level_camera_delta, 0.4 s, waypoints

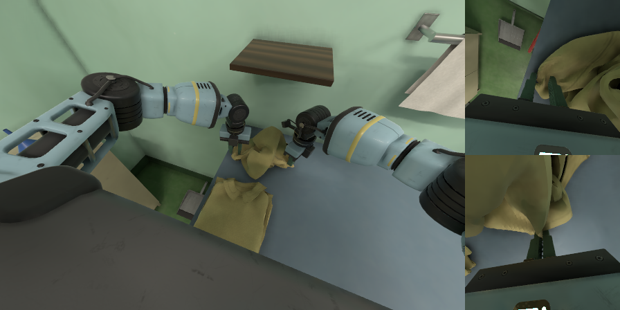R 233 498 361, 0 100 0, 73 0 68, 4. L 11 503 423, 1 100 -1, 98 -1 -20, 25. Base. Head 20 52. Camera 519, 0 78 62, 100 0 0

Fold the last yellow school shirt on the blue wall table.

R500502500500500500496 L499502500500500501488 B500500500 E500499
